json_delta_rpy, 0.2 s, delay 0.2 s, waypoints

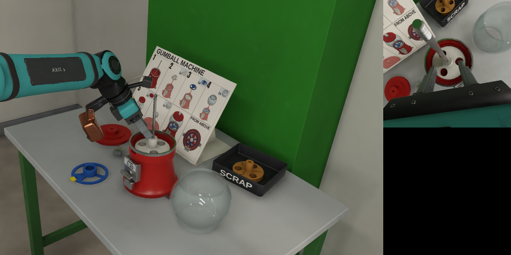R 554 232 188, 54 -10 -84, -19 -98 0, 50. Camera 101 -700 776, 48 73 -48, 86 -50 9

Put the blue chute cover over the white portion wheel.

{"arm": {"position": {"x": -69.8, "y": 42.4, "z": -12.3}, "rotation": {"roll": 0.0, "pitch": 0.2, "yaw": 0.0}, "grip": 0.56}}
